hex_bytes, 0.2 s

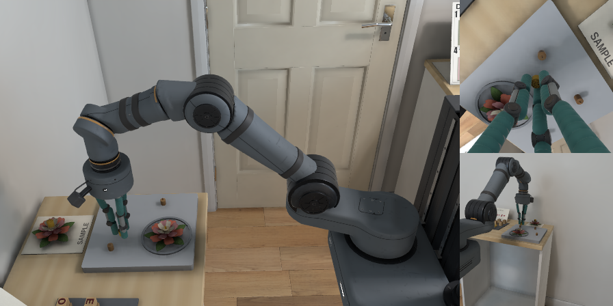R -279 805 780, 0 100 0, -100 0 -5, 15. Base. Camera 871, -1 60 80, 100 2 0

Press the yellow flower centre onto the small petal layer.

7DB6E778D800800800F0C800800800
